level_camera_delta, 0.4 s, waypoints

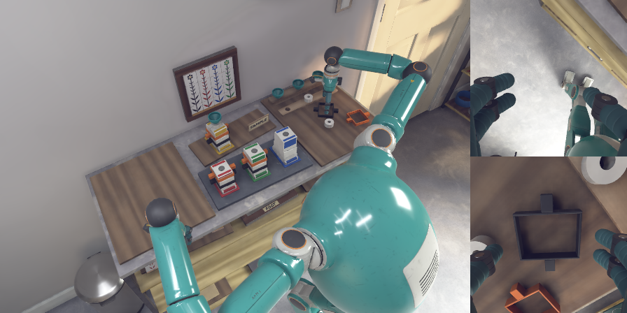R 313 1052 1150, 1 100 0, 18 0 98, 95, tips 0 -57 145, 12 55 147, -12 55 147. L -231 936 422, 0 100 0, 40 0 92, 70, tips 0 45 145, 12 -43 147, -12 -43 147. Base. Camera 1117, -6 77 64, 100 8 0

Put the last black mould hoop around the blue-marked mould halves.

R501533500501500501501t500500500i500500500m500500500 L500500500500500500501t500501500i500500500m500500500 B500500500
